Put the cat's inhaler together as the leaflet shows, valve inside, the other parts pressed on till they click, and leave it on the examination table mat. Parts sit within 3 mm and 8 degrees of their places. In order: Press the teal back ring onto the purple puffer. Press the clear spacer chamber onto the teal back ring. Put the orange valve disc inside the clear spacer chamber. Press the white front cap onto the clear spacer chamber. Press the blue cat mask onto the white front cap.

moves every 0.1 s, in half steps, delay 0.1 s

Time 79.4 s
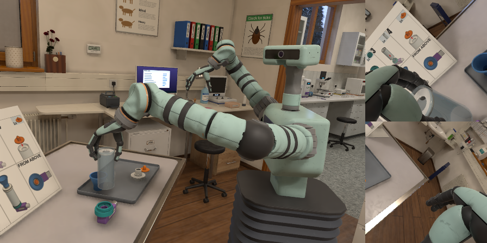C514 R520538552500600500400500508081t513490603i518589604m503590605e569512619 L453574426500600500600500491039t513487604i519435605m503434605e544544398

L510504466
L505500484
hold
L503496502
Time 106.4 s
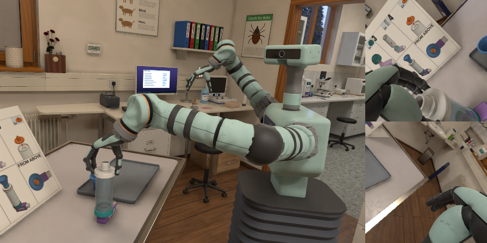C514 R521538552500600500400500508081t513490603i518589604m503590605e569512619 L454580418500600498600500492047t513492604i518433605m503433605e547545395

hold
L503506499
L502496501
L502490501
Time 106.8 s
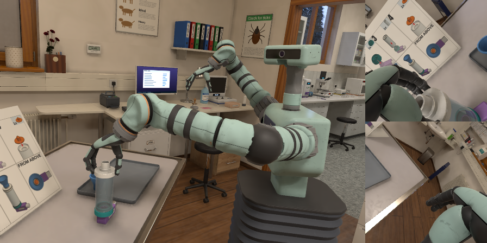C514 R520538552500600500400500508081t513490603i518589604m503590605e569512619 L454580418500600498600500492047t513493604i518433605m503433605e547545395

L503484502
L505484503
hold
hold
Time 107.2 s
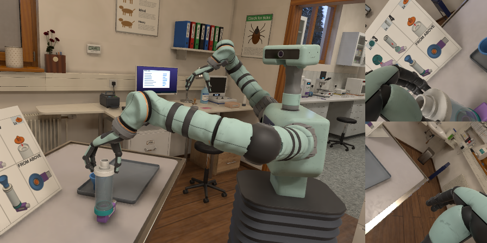C514 R520538552500600500400500508081t513490603i518589604m503590605e569512619 L454578418500600498600499492047t513493604i519433605m503433605e547545395

hold
L502496501
hold
hold
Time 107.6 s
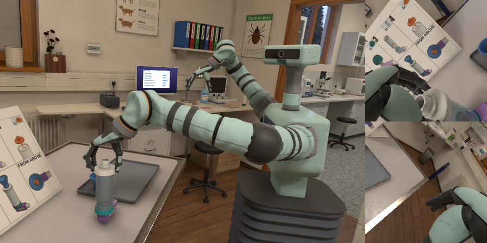C514 R520538552500600500400500508081t513490603i518589604m503590605e569512619 L454578418500600498600499492047t513493604i519433605m503433605e547545395

L502494504
hold
L503494502
hold
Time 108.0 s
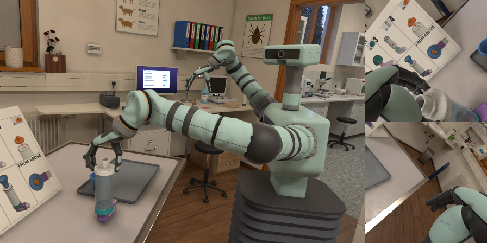C514 R520538552500600500400500508081t513490603i518589604m503590605e569512619 L454578418500600498600499492047t513493604i519433605m503433605e547545395

hold
hold
L503500502
L503504502
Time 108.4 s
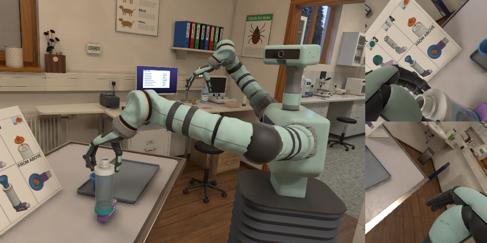C514 R520538552500600500400500508081t513490603i518589604m503590605e569512619 L454578418500600498600499492047t513493604i519433605m503433605e547544395

L503504502
L503502502502500501500
L503500502
hold
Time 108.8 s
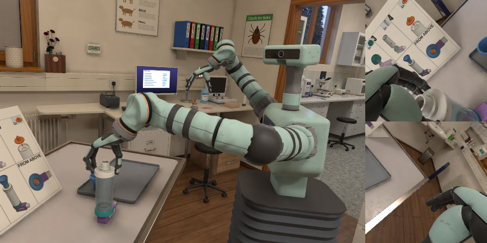C514 R520538552500600500400500508081t513490603i518589604m503590605e569512619 L454580418500600499600500492047t513493604i519433605m503433605e547545395

hold
Lt502473495i499517497m500510498
Lt500491500i500506500m500503500
Lt500501500i500499500m500499500
Lt500501500i500499500m500499500
Lt500501500i500498500m500498500
Lt500501500i500498500m500498500
Lt500505500i500495500m500494500
Lt500508500i499490500m500489500
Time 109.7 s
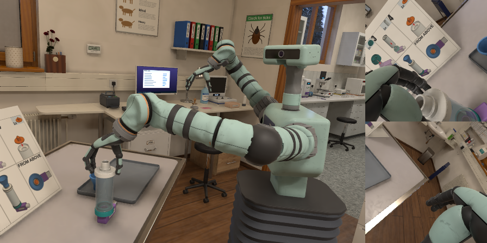C514 R520538552500600500400500508081t513490603i518589604m503590605e569512619 L454580418500600499600500492053t512496604i519430605m503430605e547545395

Li499490500
Lt500503500
L502494501
L502482501
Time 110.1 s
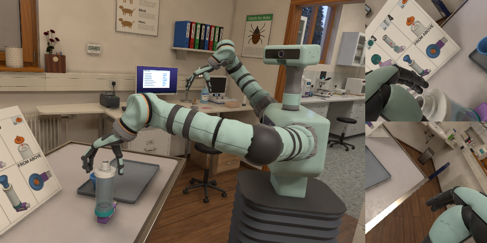C514 R520538552500600500400500508081t513490603i518589604m503590605e569512619 L454580418500600499600500492071t512503604i518420605m503420605e547545395

L503470502t500499500
L503456502
L503448507497502501500
L499462531488508504500
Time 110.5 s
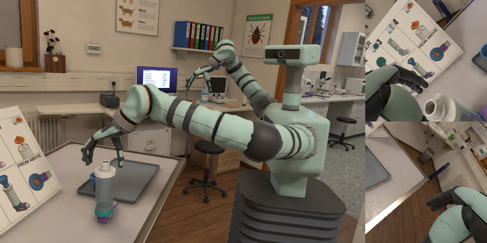C514 R520538552500600500400500508081t513490603i518589604m503590605e569512619 L454574418500600499600500492070t512502605i518419605m503419605e547543395

L494488553478514508500
L490514574474516507500
L488534588471518508500
L488546592470518509500
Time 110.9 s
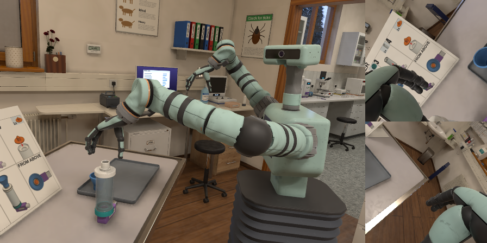C514 R520538552500600500400500508081t513490603i518589604m503590605e569512619 L452573431495598483598502482070t512502604i518419605m503419605e543542399

L488552592472518510500
L489554591472518510500
L488556588472520510500
L490556586472520510500e461522556
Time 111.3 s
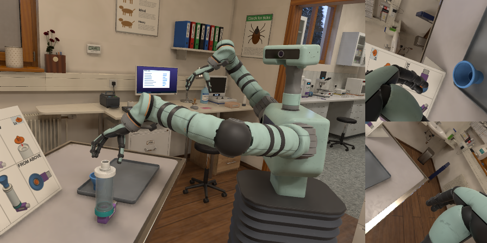C514 R520538552500600500400500508081t513490603i518589604m503590605e569512619 L448583448486593465595503469070t512502604i518419605m503419605e534547408

L491556584472518510500
L493550574475516510500
L494542561478514508500
L497526538484512506500
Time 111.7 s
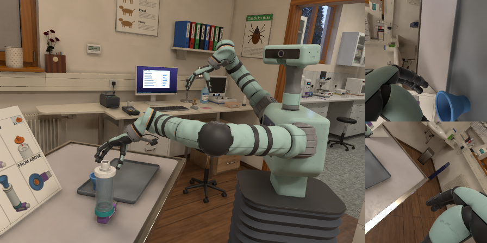C514 R520538552500600500400500508081t513490603i518589604m503590605e569512619 L445595465474582449590502456070t512502604i518419605m503419605e526552421

L500512519490508505500
L503504507
hold
L503498499500500500500
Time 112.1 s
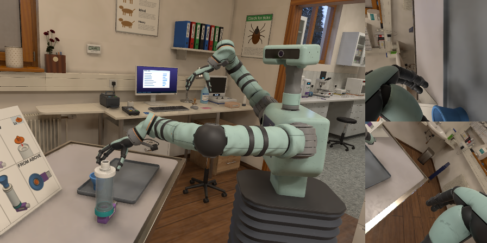C514 R520538552500600500400500508081t513490603i518589604m503590605e569512619 L444600471468577444587500451070t512502604i518419605m503419605e524555425

hold
hold
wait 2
L504496498
hold
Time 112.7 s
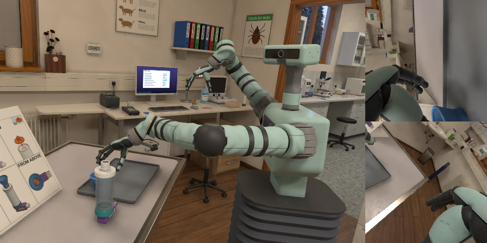C514 R520538552500600500400500508081t513490603i518589604m503590605e569512619 L444600471468577444587500451070t512502604i518419605m503419605e524555426

hold
L503498499
hold
L500502496t500494500i500505500m500505500
L496512488t500490500i500510500
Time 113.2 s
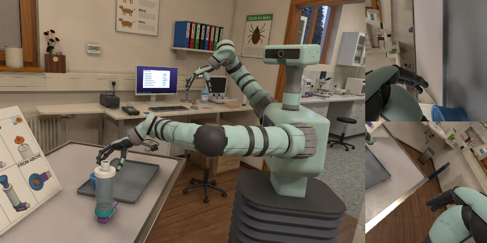C514 R520538552500600500400500508081t513490603i518589604m503590605e569512619 L444600470468577444587500451070t512502604i518420605m503419605e524555425

L491524480t500495500i500504500m500505500
L485536471t500496500i500504500m500505500
L483540467t500497500i500503500m500505500
L485538469t500496500i500503500m500501500
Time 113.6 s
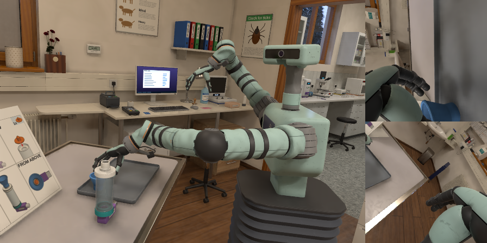C514 R520538552500600500400500508081t513490603i518589604m503590605e569512619 L442605466468577444587500451056t512495605i518426606m503425605e524558424

L490530475t501485499i500510500m500504500
L493520481t500497500i500502500m500501500
L498512489t500503500i500499500
Lt500507500
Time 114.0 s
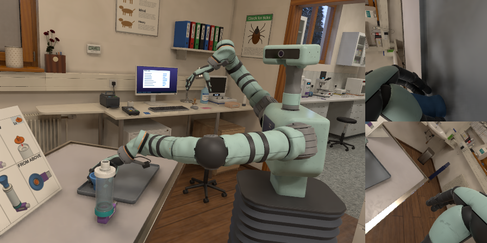C514 R520538552500600500400500508081t513490603i518589604m503590605e569512619 L439613460468577444587500451042t513486604i518433606m503429605e525562423

Li500497500
hold
Li500498500
Lt500494500i500504500m500505500
hold
Lm500505500
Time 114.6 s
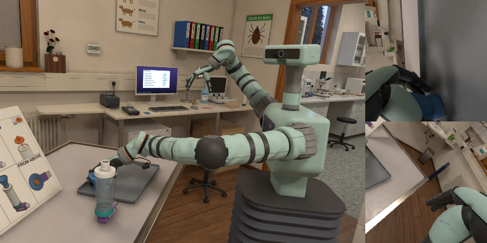C514 R520538552500600500400500508081t513490603i518589604m503590605e569512619 L438614460468577444587500451049t513491604i517430606m503430605e525563423

Lt500496500i500505500m500505500
Lt500496500i500505500m500505500
Lt500496500i501505500m500505500
Lt500496500i501506500m500505500
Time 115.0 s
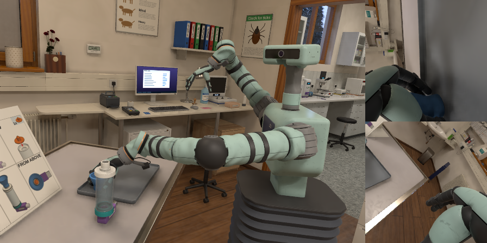C514 R520538552500600500400500508081t513490603i518589604m503590605e569512619 L438614460468577444587500451036t513485604i517436606m503437605e525563423

Lt500496500i500506500m500505500
Lt500496500i500506500m500505500
Lt500501500i500507500m500503500
Lt500494499i500505499m500501499
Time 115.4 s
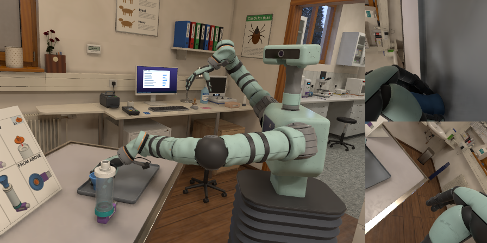C514 R520538552500600500400500508081t513490603i518589604m503590605e569512619 L438613460468577444587500451028t513482605i517441606m503442605e525563423

Lt501483496i500510497m500504498
Lt502473491i500515494m500507497
Lt503473490i500517494m500508497
L502492501t503477493i499515495m501507498
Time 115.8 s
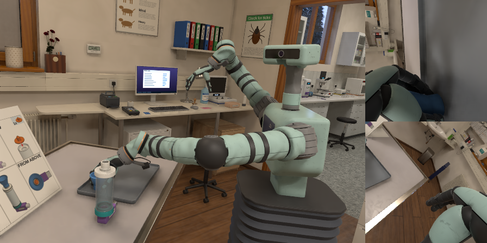C514 R520538552500600500400500508081t513490603i518589604m503590605e569512619 L438613460468577444587500451025t512480604i518443605m503443605e525563423

L502480501t503476492i499518494m501508498
L502462497t503479493i499516495m501507498
L505444492t502483495i499512496m500505498
L509428482500498500500e503460488
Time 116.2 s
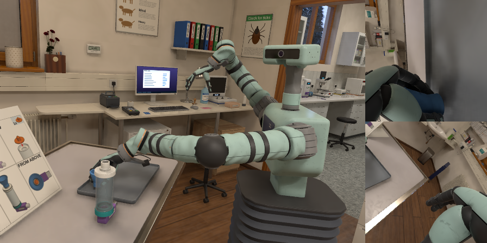C514 R520538552500600500400500508081t513490603i518589604m503590605e569512619 L438610460468577444587500451024t513480604i518443605m504443605e525561422

L514420471500496500500e512450477
L519418460500496500500t502481494i500513496e517458470
L522420452500496500500t502479493i500515495m500506498e523462465
L523426446t503476492i499517495m500507498
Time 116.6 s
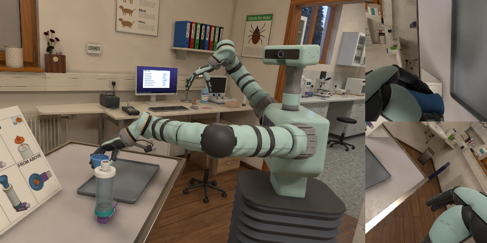C514 R520538552500600500400500508081t513490603i518589604m503590605e569512619 L441594454469576444588501452024t513480604i518442605m503443605e528551416

L524426444498496499500t503475491i499518494
L526430441
L526434438500496500500
L527436436500496500500
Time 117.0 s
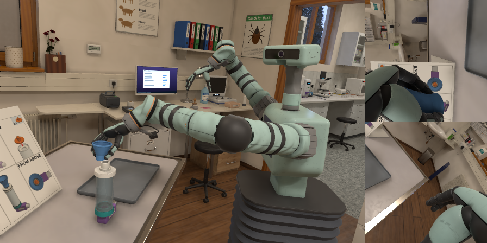C514 R520538552500600500400500508081t513490603i518589604m503590605e569512619 L446578442470576443589500454024t513479604i518442605m503443605e535544407

L528440435500496500500t502479493i499516495
L528446435500496500500t502482495i499514496m501505498
L527456439501496498500t502484495i499513496
L522472452
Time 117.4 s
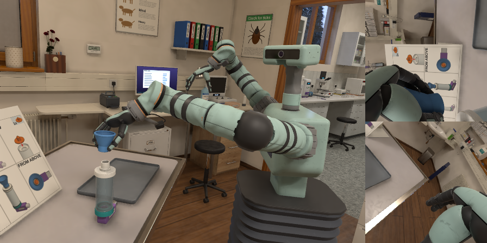C514 R520538552500600500400500508081t513490603i518589604m503590605e569512619 L452566427471576442590501457024t513479604i518442605m503443605e544539399

L515490469500498500500t502483495
L511500483
L506500494498498499500
hold
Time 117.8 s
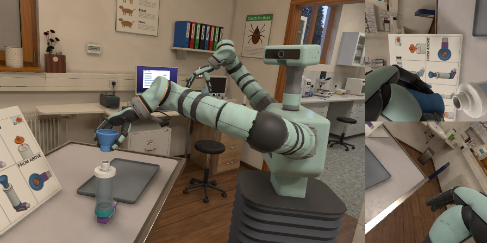C514 R520538552500600500400500508081t513490603i518589604m503590605e569512619 L455563419472577442591501458024t513480604i518442605m504443605e549538395

hold
hold
L502496501
hold
L503502499503500499500
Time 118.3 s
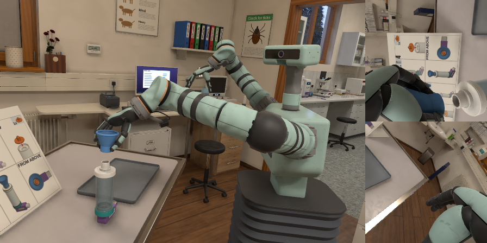C514 R520538552500600500400500508081t513490603i518589604m503590605e569512619 L455563419473577442591500459024t513480604i518442605m504443605e549538395

L501510498508500498500
L500518496511500498500
L500522496509500497500
L502522497507500497500
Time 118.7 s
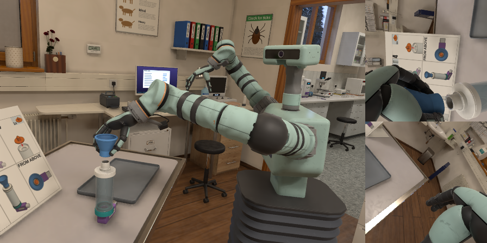C514 R520538552500600500400500508081t513490603i518589604m503590605e569512619 L455567419475580446591501459024t513480604i518442605m504443605e549539395

L503518499
L503514502
L503514502
L502512501
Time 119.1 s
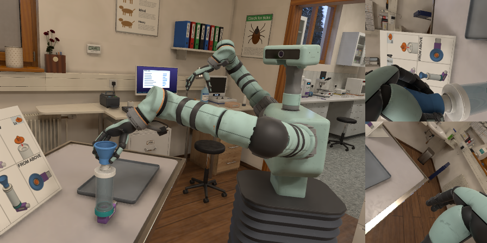C514 R520538552500600500400500508081t513490603i518589604m503590605e569512619 L455572418475582448591501459024t513480604i518442605m504443605e550540394

L503510499
L503510499
L501508498
L501506498t503481495
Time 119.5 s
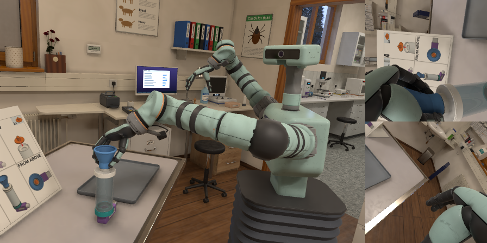C514 R520538552500600500400500508081t513490603i518589604m503590605e569512619 L455574418475582448591501459024t513480604i518442605m504443605e550542394

Lt503479493i499515495m500505498
Lt504476492i499517495m500506498
Lt504475492m500507498
L501502498
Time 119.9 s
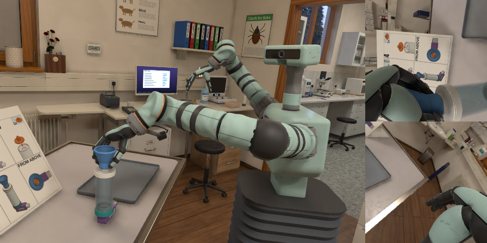C514 R520538552500600500400500508081t513490603i518589604m503590605e569512619 L455574418475582448591501459024t513480604i518443605m503444604e550542394

L503496499i499518494
L503490502
L502486501
L503484502t502482495i500513496m500504498
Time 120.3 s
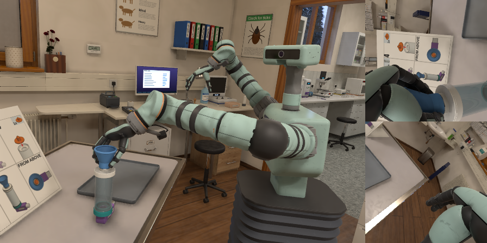C514 R520538552500600500400500508081t513490603i518589604m503590605e569512619 L455574418475582448591501459024t514480604i517442605m503444605e550542394

L505486503t501483495
Lm500503499
hold
hold
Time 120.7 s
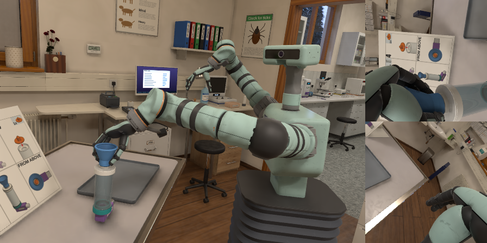C514 R520538552500600500400500508081t513490603i518589604m503590605e569512619 L455572418475582448591501459024t514480604i518442605m503443605e550541394

hold
hold
L502494504
hold
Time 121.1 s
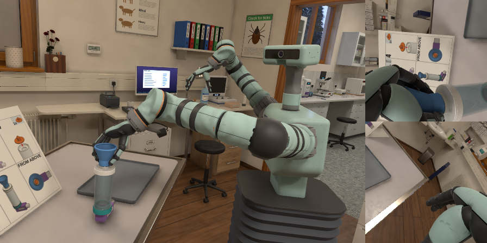C514 R520538552500600500400500508081t513490603i518589604m503590605e569512619 L455572418475582448591501459024t514479604i518442605m503443605e550541394

hold
hold
hold
hold
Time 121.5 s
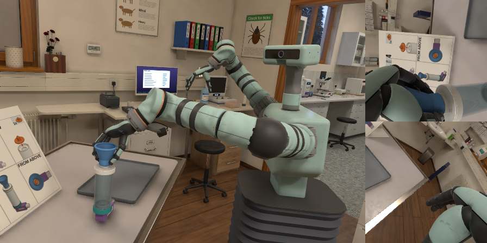C514 R520538552500600500400500508081t513490603i518589604m503590605e569512619 L455572418475582448591501459024t514479604i518442605m503443605e549541394

hold
hold
L503498502t500483495m501505498
L503498502501500498500
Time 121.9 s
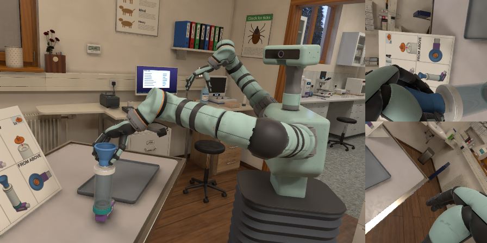C514 R520538552500600500400500508081t513490603i518589604m503590605e569512619 L455572418475582448591501459024t514479604i518442605m503443605e549541394

L502500501500500496500
L502500501
L502500501501500498500
L503500502502500497500
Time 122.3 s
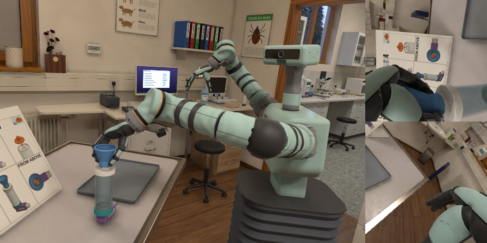C514 R520538552500600500400500508081t513490603i518589604m503590605e569512619 L454573418477582448591499459024t513480604i518442605m504443605e549541394

L503500502
L503498502501500498500
hold
hold
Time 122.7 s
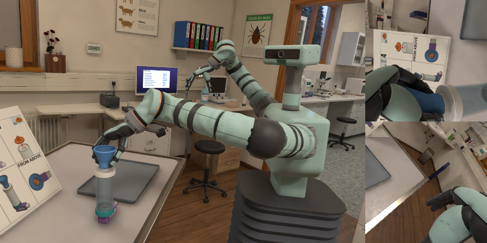C514 R520538552500600500400500508081t513490603i518589604m503590605e569512619 L455574418479584449591498459024t513480604i518442605m504443605e549541394

Lt501487497i499510498m500503499
Lt500496499i500503499m500501499
Lt500501500i500499500m500499500
L502496501t500501500i500499500m500499500
Lt500501500i500498500m500498500
Lt500502500i500498500m500497500
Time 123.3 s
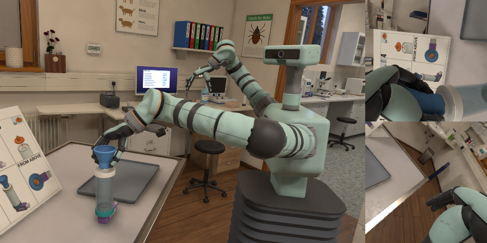C514 R520538552500600500400500508081t513490603i518589604m503590605e569512619 L454574418479584449591498459028t513482604i518440605m504442605e549541395

Lt500505500i500495500m500494500
Lt500510500i500490500m500489500
Lt500514500i500485500m500485500
hold
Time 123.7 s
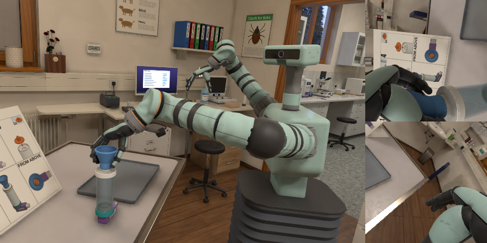C514 R520538552500600500400500508081t513490603i518589604m503590605e569512619 L454574418479584449591498459043t513489604i518433606m504433605e548541395

hold
hold
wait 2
L504496505
L507490512
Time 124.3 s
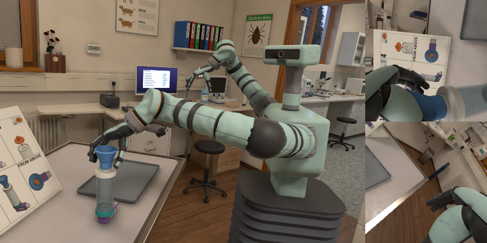C514 R520538552500600500400500508081t513490603i518589604m503590605e569512619 L454574418479584449591498459061t513497604i518423605m504424605e548541395

L513482520
L517472533e496480509
L522464540e495478511
L524460544
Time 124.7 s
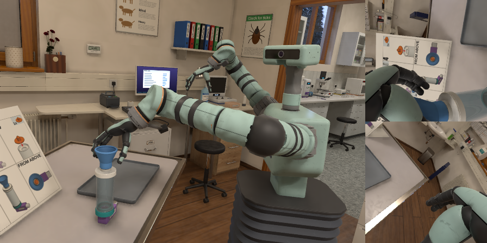C514 R520538552500600500400500508081t513490603i518589604m503590605e569512619 L456571423479584449591498459061t513498604i518423605m504424605e548539395

L527458543
L538452541
L547444538
L551440531
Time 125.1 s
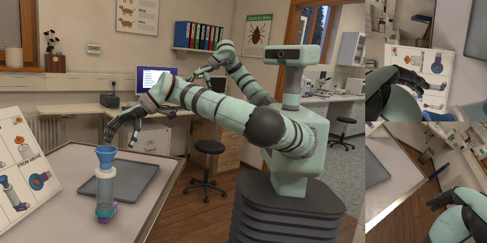C514 R520538552500600500400500508081t513490603i518589604m503590605e569512619 L462562432479583449591498458061t513498604i518423605m504424605e548535397

L550442525
L540456519
L526470512
L513484506
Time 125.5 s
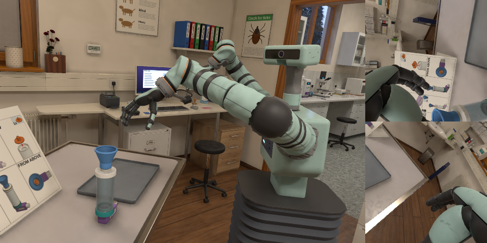C514 R520538552500600500400500508081t513490603i518589604m503590605e569512619 L472551438478583449591498458061t513498604i518423605m504424605e551530397

hold
hold
hold
hold
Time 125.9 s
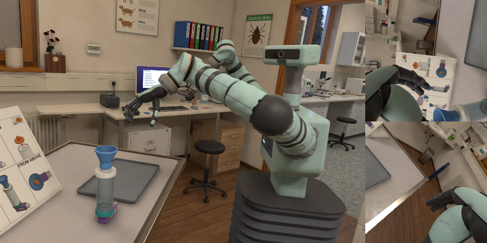C514 R520538552500600500400500508081t513490603i518589604m503590605e569512619 L473550438479584449591498458061t513498604i518423605m504424605e551529397

L504496500
hold
L504496500
hold
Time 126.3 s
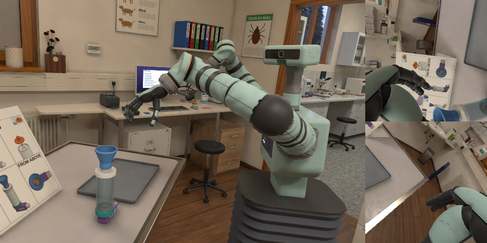C514 R520538552500600500400500508081t513490603i518589604m503590605e569512619 L473550438479584449591498459061t513498604i518423605m504424605e551529397

hold
hold
hold
hold
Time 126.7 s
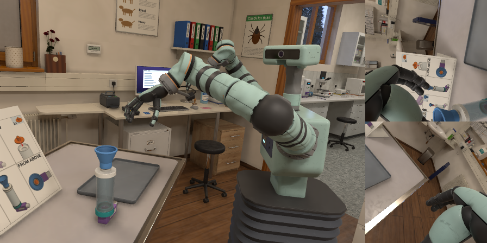C514 R520538552500600500400500508081t513490603i518589604m503590605e569512619 L474549438479584449591498459061t513498604i518423605m504424605e552529397

done
